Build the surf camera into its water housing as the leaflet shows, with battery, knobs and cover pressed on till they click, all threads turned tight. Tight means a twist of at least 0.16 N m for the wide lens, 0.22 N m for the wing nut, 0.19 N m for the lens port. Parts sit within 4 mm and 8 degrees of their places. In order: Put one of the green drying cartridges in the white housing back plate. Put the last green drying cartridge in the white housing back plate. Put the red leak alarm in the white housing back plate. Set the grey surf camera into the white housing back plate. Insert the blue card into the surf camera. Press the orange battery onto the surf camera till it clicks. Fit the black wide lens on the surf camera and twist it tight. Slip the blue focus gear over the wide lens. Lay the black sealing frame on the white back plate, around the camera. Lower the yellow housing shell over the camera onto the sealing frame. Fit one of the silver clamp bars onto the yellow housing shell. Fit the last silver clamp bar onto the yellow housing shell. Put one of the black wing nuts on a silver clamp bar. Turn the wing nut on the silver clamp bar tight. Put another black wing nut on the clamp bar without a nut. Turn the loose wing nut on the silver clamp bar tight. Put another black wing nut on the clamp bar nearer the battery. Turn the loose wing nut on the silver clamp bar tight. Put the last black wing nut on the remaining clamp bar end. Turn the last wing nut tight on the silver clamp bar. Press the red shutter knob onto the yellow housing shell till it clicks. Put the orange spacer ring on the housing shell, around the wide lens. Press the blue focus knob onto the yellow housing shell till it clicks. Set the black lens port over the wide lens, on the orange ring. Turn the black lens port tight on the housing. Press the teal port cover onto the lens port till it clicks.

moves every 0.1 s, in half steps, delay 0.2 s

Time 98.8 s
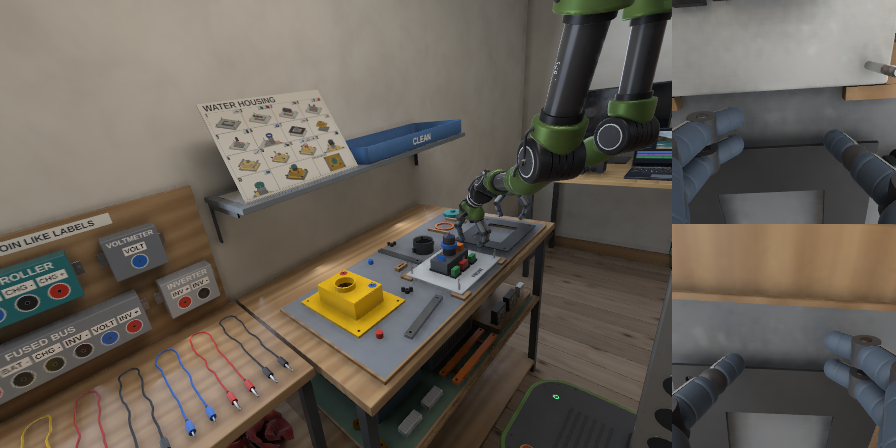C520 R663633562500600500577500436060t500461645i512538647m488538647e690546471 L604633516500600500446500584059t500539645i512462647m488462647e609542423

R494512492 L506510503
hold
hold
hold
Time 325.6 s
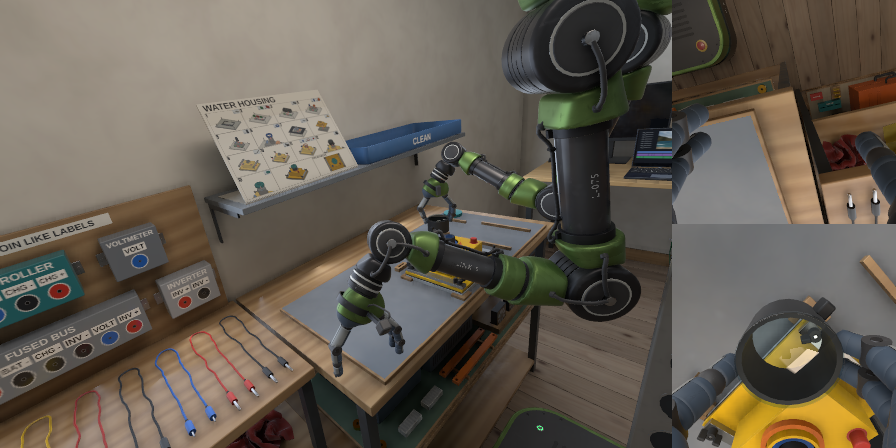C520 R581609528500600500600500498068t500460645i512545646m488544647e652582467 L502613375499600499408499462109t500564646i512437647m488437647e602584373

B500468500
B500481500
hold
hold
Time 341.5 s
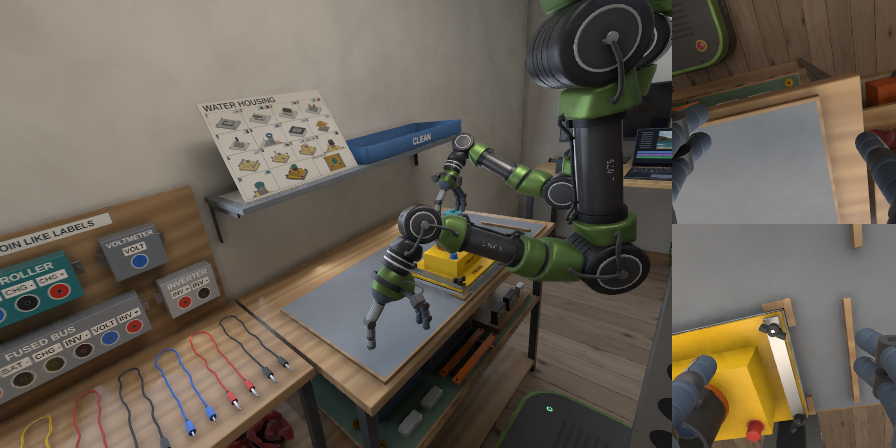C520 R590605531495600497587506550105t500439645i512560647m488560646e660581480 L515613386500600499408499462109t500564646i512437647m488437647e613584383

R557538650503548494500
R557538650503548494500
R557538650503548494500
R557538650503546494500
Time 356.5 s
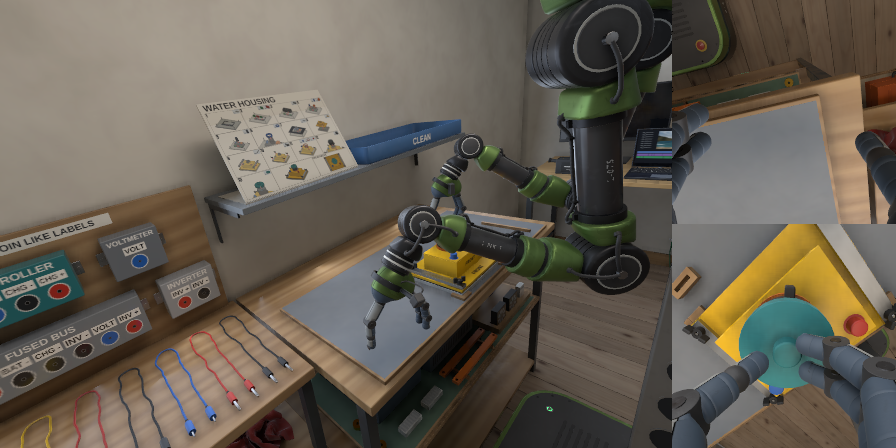C520 R575596488500600500600500510057t500461646i512535648m488535648e661584464 L515613386500600499408499462109t500564646i512437647m488437647e613584383

R562474585500520500500m500505499
R579488607499524499500
R588500619500526497500
R587504617500526497500
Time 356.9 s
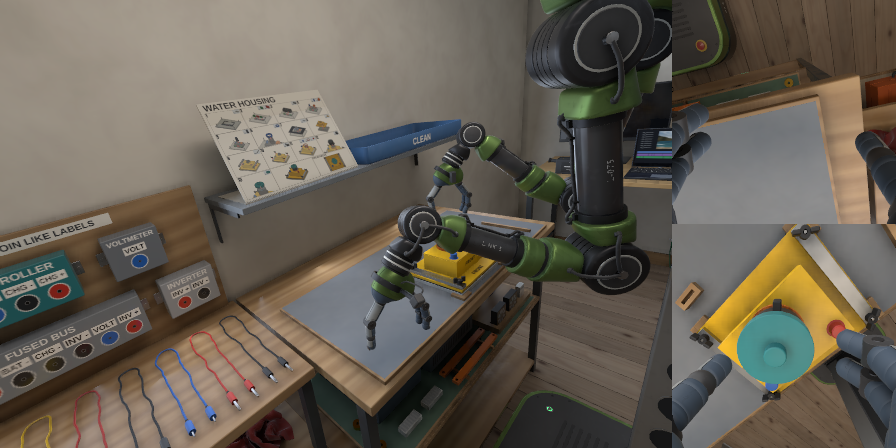C520 R580590497500600500600500503080t500451645i512548647m488548646e662584467 L515613386500600499408499462109t500564646i512437647m488437647e613584383

R574504599501522499500
R557502576501518499500
R535502547
R518500524
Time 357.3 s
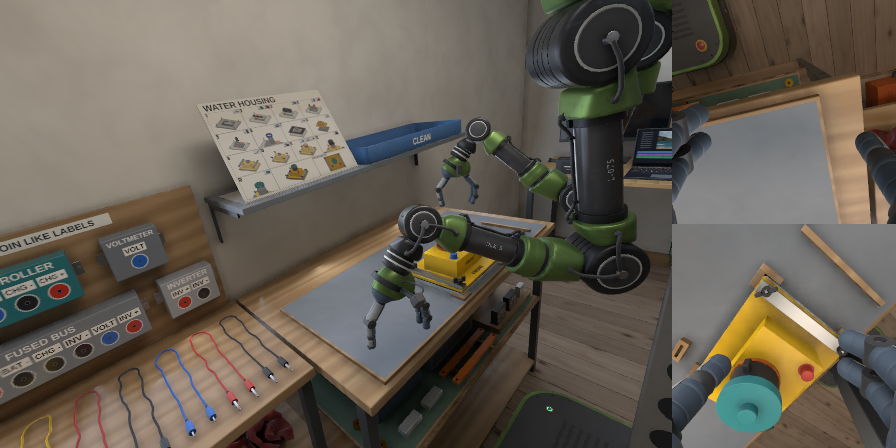C520 R593590515500600499599500489080t500451645i512548647m488548646e665584469 L515613386500600499408499462109t500564646i512437647m488437647e613584383

hold
hold
hold
hold
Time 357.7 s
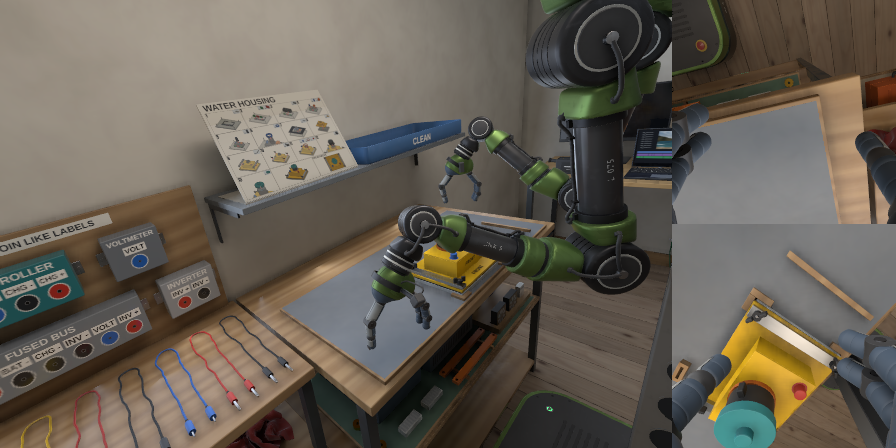C520 R596590520501600500599499486080t500451645i512548647m488548646e665584470 L515613386500600499408499462109t500564646i512437647m488437647e613584383

hold
hold
R500498497
hold
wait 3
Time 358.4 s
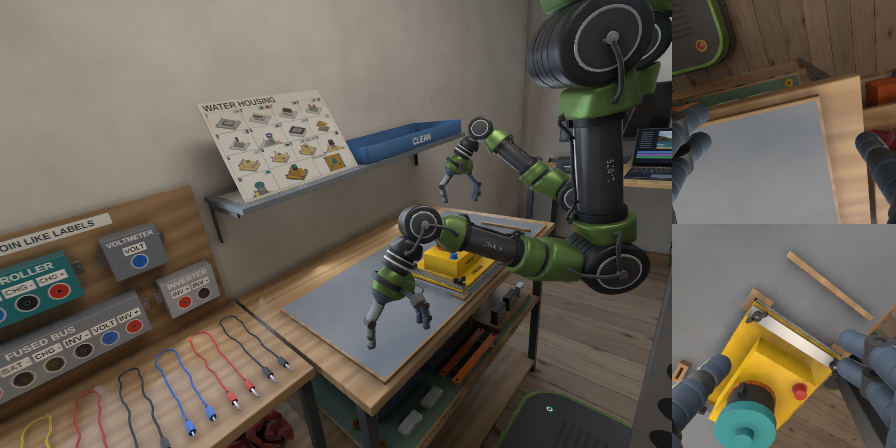C520 R596590520501600500599499486080t500451645i512548647m488548646e665584470 L515613386500600499408499462109t500564646i512437647m488437647e613584383

hold
hold
hold
hold
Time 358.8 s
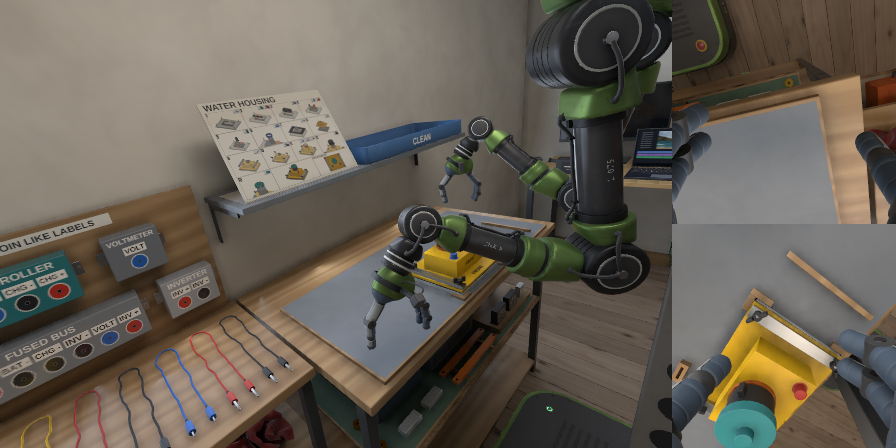C520 R596590520501600500599499486080t500451645i512548647m488548646e665584470 L515613386500600499408499462109t500564646i512437647m488437647e613584383

hold
hold
hold
hold
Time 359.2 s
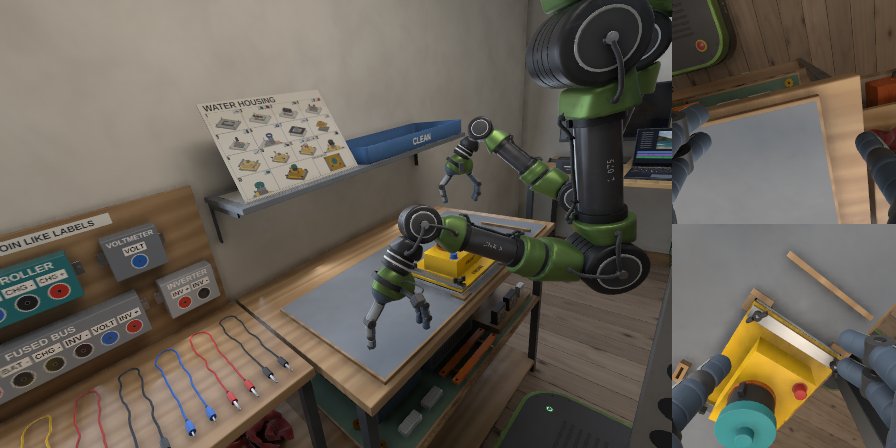C520 R596590520501600500599499486080t500451645i512548647m488548646e665584470 L515613386500600499408499462109t500564646i512437647m488437647e613584383

done
